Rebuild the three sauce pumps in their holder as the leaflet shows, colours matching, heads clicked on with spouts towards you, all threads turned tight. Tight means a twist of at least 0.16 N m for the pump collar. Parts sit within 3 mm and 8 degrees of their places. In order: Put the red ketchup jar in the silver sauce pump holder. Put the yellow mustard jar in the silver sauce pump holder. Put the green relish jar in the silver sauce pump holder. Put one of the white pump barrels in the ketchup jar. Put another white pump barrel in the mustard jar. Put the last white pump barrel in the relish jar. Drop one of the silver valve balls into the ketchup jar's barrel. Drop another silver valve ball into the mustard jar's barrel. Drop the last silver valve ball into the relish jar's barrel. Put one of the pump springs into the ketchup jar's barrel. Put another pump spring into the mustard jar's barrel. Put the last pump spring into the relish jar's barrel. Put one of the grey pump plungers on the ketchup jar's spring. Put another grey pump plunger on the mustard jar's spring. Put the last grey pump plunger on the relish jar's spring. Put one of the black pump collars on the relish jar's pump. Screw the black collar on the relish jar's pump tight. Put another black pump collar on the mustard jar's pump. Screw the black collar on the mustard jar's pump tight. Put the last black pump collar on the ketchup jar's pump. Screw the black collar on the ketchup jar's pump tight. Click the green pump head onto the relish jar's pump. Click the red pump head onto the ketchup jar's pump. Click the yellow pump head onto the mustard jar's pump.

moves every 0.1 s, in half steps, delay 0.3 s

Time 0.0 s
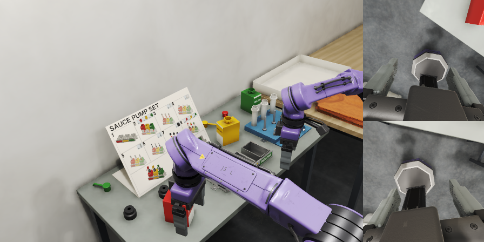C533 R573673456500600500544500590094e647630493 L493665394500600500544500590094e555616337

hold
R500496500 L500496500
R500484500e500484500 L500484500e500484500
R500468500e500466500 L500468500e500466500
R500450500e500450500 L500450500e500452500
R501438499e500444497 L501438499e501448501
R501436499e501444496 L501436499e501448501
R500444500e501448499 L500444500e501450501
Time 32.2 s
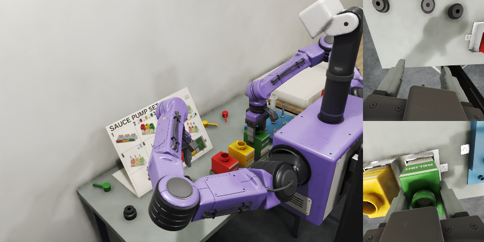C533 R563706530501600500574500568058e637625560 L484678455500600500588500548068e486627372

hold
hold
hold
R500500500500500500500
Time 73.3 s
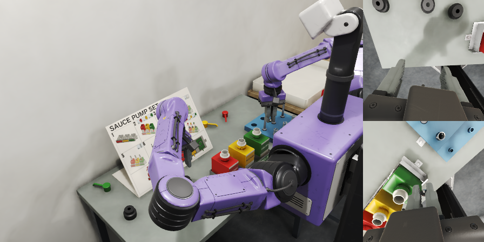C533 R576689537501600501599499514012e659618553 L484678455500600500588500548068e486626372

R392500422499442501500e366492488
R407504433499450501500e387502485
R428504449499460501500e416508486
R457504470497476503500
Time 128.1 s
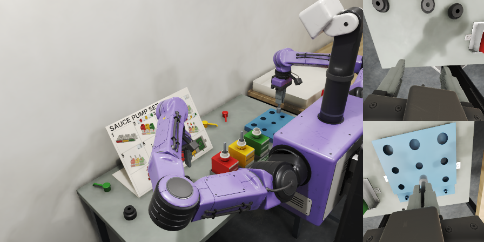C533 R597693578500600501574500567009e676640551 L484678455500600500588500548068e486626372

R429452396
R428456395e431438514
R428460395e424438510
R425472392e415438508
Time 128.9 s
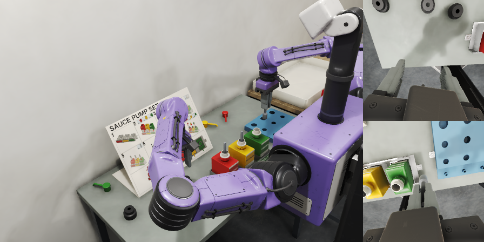C533 R572678542501600501574499567009e652618555 L484677456500600500588500548068e486626372

R488504481
hold
hold
hold
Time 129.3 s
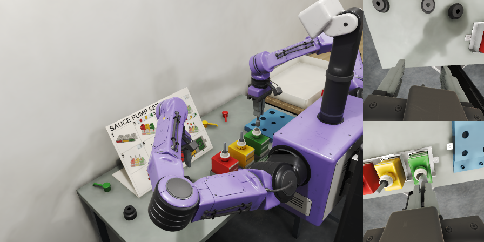C533 R564678531501600501574499567009e643614555 L484678455500600500588500548068e486626372

R499508499
R501518499
R501530499
R501534499
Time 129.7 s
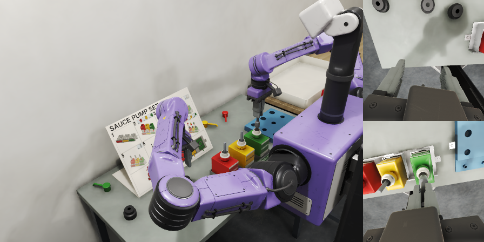C533 R564678530500600500574500567009e643614555 L484678456500600500588500548068e486626372

R500536500
R500538500
R500538500
R500538500e493520510
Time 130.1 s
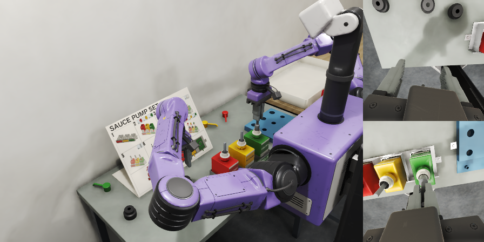C533 R564683530500600500574500567009e642616556 L484678456500600500588500548068e486626372

R500534500
R500530500
hold
R501510499
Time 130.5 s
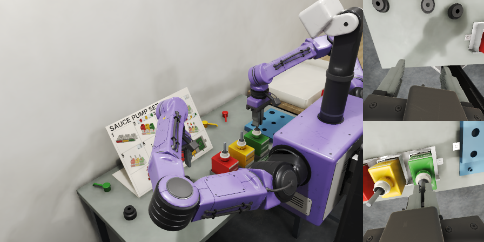C533 R564690530500600500574500567009e641619557 L484678455500600500588500548068e486626372

R501502499
hold
hold
hold
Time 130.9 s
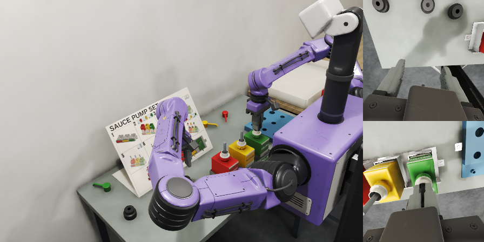C533 R564693530500600500574500567009e641620558 L484678456500600500588500548068e486626372

R500500500500500500511 L476520500500496500500
R500494500 L451540501500494500500
R500470500 L424564501500490500500
R499440501 L407578502500486500497
R503408505500496500500e523470483 L398586503499484501500
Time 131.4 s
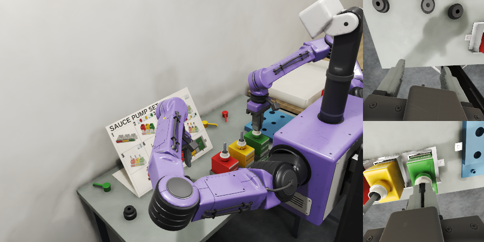C533 R564693530500600500574500567020e641620558 L482679456500600500587500549068e485627372

R513392512500492500500e533472481 L397588502500484503500
R534396533500488500500e556490486 L397588502500486503500
R557416556500484500500e574510489 L395586503501486501500
R577450576500484500500e590536492 L397586504501486501500
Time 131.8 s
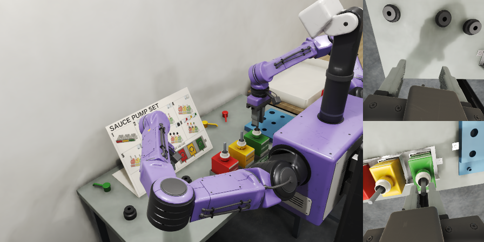C533 R564682531500600500573500568020e645615555 L465693456501600499583500556065e482630376

R587480589499482499500e595556493 L400584504503484503500
R593508591500482497500e593572492 L414572503502486504500
R592522593500482497500e584580490 L432556501500490503500
R591534590501482499500 L460532502
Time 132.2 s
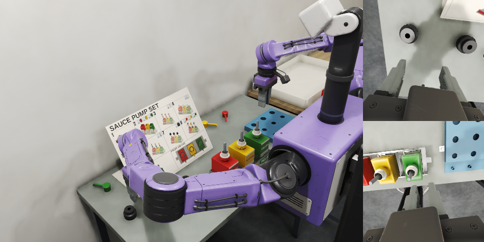C533 R574668540499600500567501575020e660620553 L447709457501600499578500563065e479632384

R588538587501482499500 L482514502501498501500
R576538574501484499500
R558530555501488499500
R533520532
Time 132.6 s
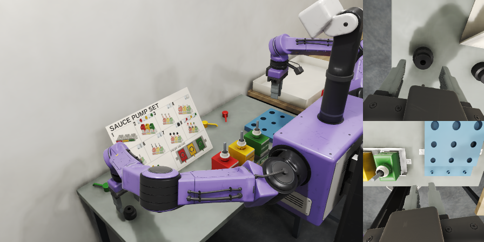C533 R588671555499600499559501581020e671631552 L437718457501600499574500567065e477633390

R515510513
hold
hold
hold
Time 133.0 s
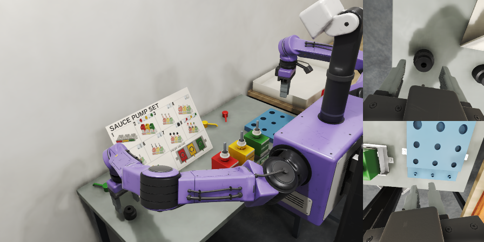C533 R599677565499600499552501585020e679641548 L436718457500600500574500567065e477634390

L503518500
L504538498
L503552497
L503552497
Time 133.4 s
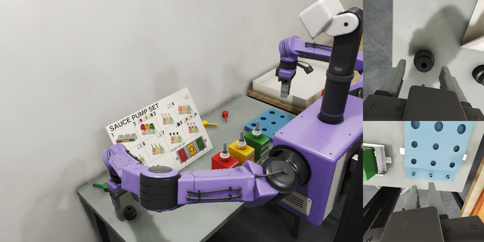C533 R600677566500600500552500585020e680641548 L436718457500600500574500567065e477633390

L501542499
L501530499
L500516500
hold
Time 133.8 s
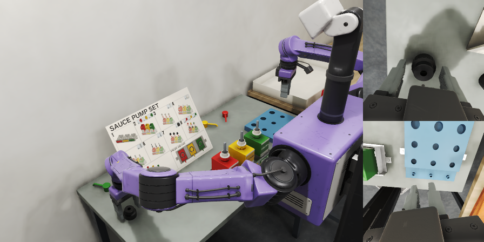C533 R600677566500600500552500585020e680641548 L437727457500600500574500567065e476636392

L500502500
hold
L500500500500500500475
hold
hold
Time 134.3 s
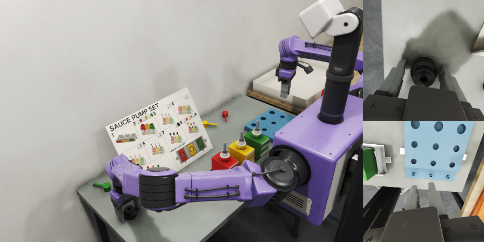C533 R600677566500600500552500585020e680641548 L437729457500600500574500567065e476636393

hold
L504486501
L509458505500498500493e504492487
L523432513500496500500
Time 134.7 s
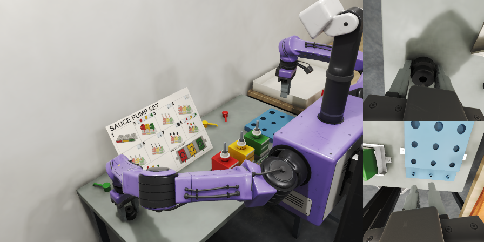C533 R600677566500600500552500585020e680641548 L437730457500600500574500567045e476637393

L545414527500490500504
L569414540500486500500
L586420550499484499500
L597430554499484499500e508460512
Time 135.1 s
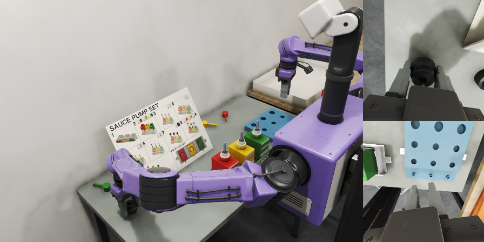C533 R600677566500600500552500585020e680641548 L440720459500600500572500569045e477633390

L600438557499484499500e508460521
L601444558501484499500e509458529
L602448559501484499500e511454539
L605450559501482499500e513452546
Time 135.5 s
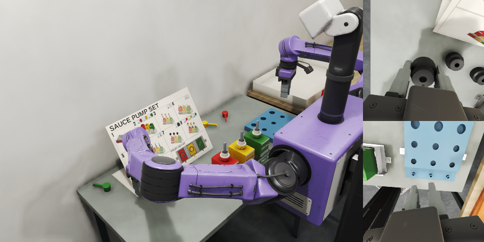C533 R600677566500600500552500585020e680641548 L456706468499600500565501576045e478626391

L607452561499482499500e516450552
L605452562500484500500e520448558
L604452561501484499500e525448562
L604452561501484499500e530448562
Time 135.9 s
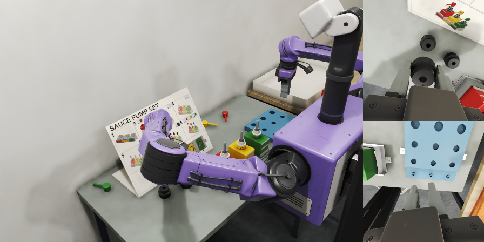C533 R600677566500600500552500585020e680641548 L472698477499600500558500582045e480619397

L605452559501484499500e533450565
R500500500 L607452561501484499500e539452567
L605452562501484499500e544454568
L605456562500484497500e549458571
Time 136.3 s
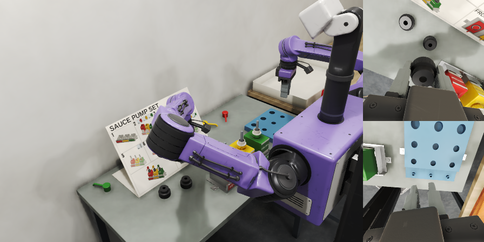C533 R600677566500600500552500585020e680641548 L493689489499600500548501588045e486608410

L605462562500484500500e554462572
L608470562500484500500e559468575
L610478563501484499500e561476576
L611486565501484499500e565482577
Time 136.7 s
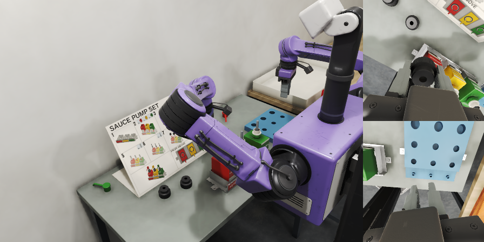C533 R600677566500600500552500585020e680641548 L510682499500600500540501592045e492601420

L613492566501484499500e568488577
L613498566501484499500e572496578
L613502566501484499500e574502577
L611508565501484499500e578510575
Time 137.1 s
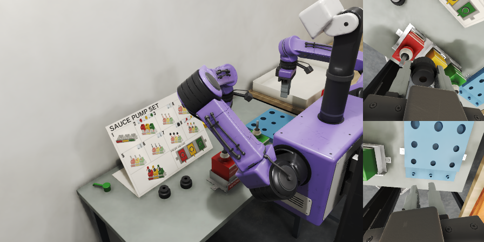C533 R600677566500600500552500585020e680641548 L532678512500600499529501596045e507596437

L611510565503484500500e581516572
L600512557503484500500e574520564
L581510548503488500500
L553508531501492499500
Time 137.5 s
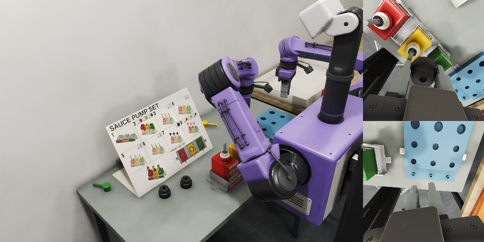C533 R600677566500600500552500585020e680641548 L550679522500600499521501598045e517596448

L525504517
hold
hold
hold
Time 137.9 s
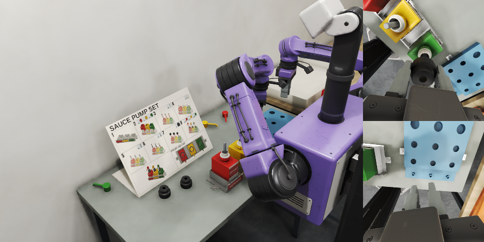C533 R600677566500600500552500585020e680641548 L564681530500600500513500599045e530600458

hold
L500504500
L500512500
L500528500
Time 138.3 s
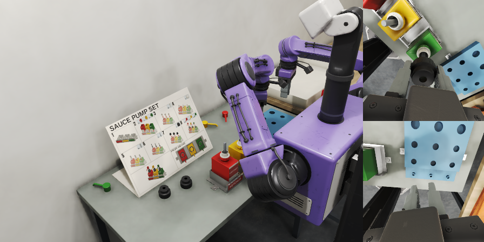C533 R600677566500600500552500585020e680641548 L564680530500600500513500599045e530600458

L500542500
L500546500
L499544499
L499538499e495516512
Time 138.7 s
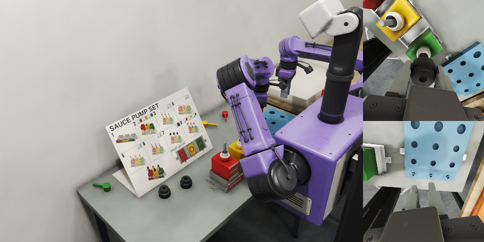C533 R600677566500600500552500585020e680641548 L564683530500600500513500599045e530600458

L499536499e495516512
L500532500e492518512
L500532500e492518512
L500528500e488520511
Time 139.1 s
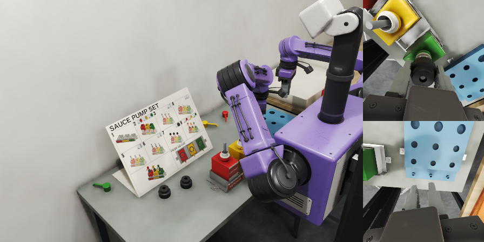C533 R600677566500600500552500585020e680641548 L564691530500600500513500599045e530603460

L500524500e489518509
L500516500e492512506
Le496506504
hold
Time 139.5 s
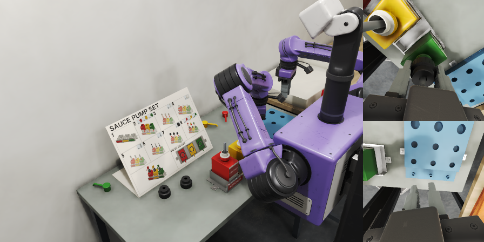C533 R600677566500600500552500585020e680641548 L564697530500600500513500599045e528606463

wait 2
L499502499
L499504499500506500500
L500504500500544500500
L500502500500588500500e468530506
